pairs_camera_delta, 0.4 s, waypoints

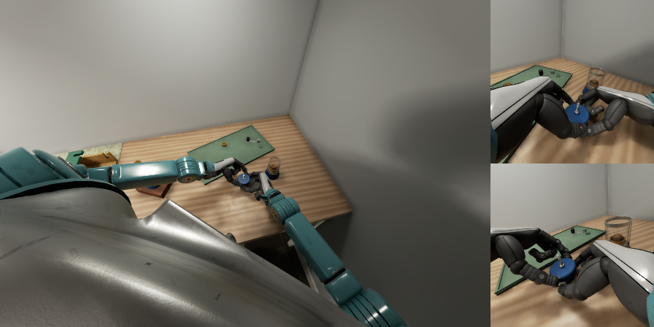R 1 78 674, -77 11 63, 35 -76 55, 21, tips 16 21 124, 16 70 125, 6 45 63. L -10 58 652, 68 61 40, -35 75 -56, 29, tips 15 -17 124, 15 -75 125, 7 -45 63. Base. Head 30 54. Camera 605, 0 -59 -81

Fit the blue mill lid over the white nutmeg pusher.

R: position x=+0 y=+1 z=+1 rotation rx=+0.0 ry=+0.0 rz=+0.0 grip=-15 thumb thumb_x=+1 thumb_y=+24 thumb_z=-6 index index_x=+2 index_y=-23 index_z=-7 middle middle_x=+0 middle_y=+0 middle_z=+0 | L: position x=+0 y=+5 z=+7 grip=-15 thumb thumb_x=+2 thumb_y=-24 thumb_z=-5 index index_x=+3 index_y=+24 index_z=-5 middle middle_x=+0 middle_y=+0 middle_z=+0 | base forward=+0 left=+0 turn_left=+0.0 | head pan=-0.1 tilt=+0.0
